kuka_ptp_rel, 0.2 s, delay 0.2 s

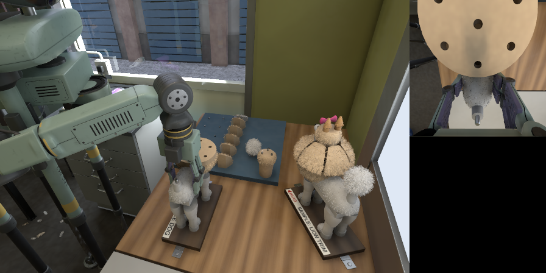R joints 108 105 -70 120 -67 99 -50, 499 -268 165, 0 0 -100, 92 -39 0, 55. Torso joints 618. Base. Camera 538 -744 631, 3 82 -57, 99 -9 -7

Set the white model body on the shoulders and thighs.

PTP_REL {A1 0.14, A2 -0.28, A3 -0.37, A4 0.46, A5 -0.53, A6 -0.47, A7 0.36}
GRIP(44.3)
